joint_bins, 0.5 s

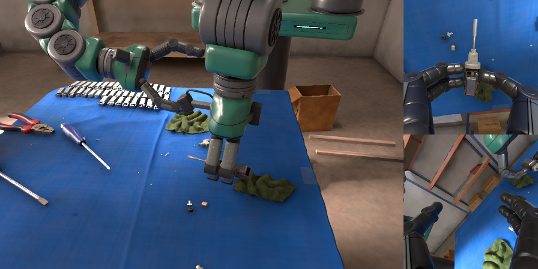R joints 2 27 10 11 63 36 9, 721 -57 855, -15 98 -14, 68 0 -74, 91, tips 0 -55 146, 12 54 147, -12 54 147. L joints -19 30 6 -2 2 32 8, 847 52 757, 2 -4 -100, -100 -1 -2, 18, tips 0 20 129, 12 -16 131, -12 -16 131. Camera 1211 144 1088, -77 -29 -57, -33 94 -2

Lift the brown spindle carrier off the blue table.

126 127 128 128 122 124 91 186 128 128 128 128 128 128 128 128 128 113 123 139 135 133 127 194 6 128 128 128 128 128 128 128 128 128
